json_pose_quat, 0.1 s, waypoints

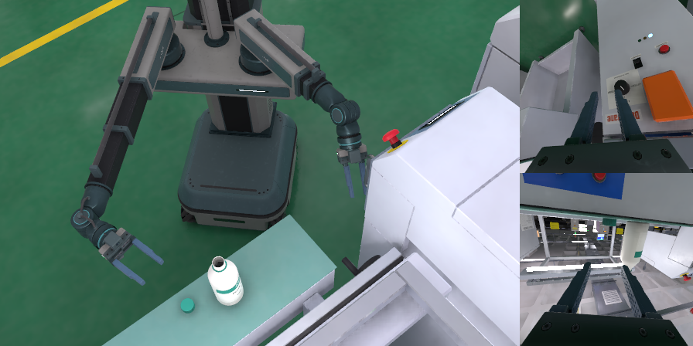R 885 37 1005, 48 87 7, -87 49 0, 54. L 500 527 816, 64 24 -73, -34 94 1, 30. Camera 1350 493 2229, -53 -16 -84, -15 98 -9
{"right": {"position": [0.885, 0.037, 1.005], "rotation": [0.630, -0.347, 0.588, 0.370], "gripper": 0.054}, "left": {"position": [0.500, 0.527, 0.816], "rotation": [0.363, -0.159, 0.916, 0.068], "gripper": 0.030}}

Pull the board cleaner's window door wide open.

{"right": {"position": [0.885, 0.037, 1.034], "rotation": [0.625, -0.350, 0.593, 0.368]}, "left": {"position": [0.500, 0.527, 0.846], "rotation": [0.357, -0.163, 0.918, 0.063]}}
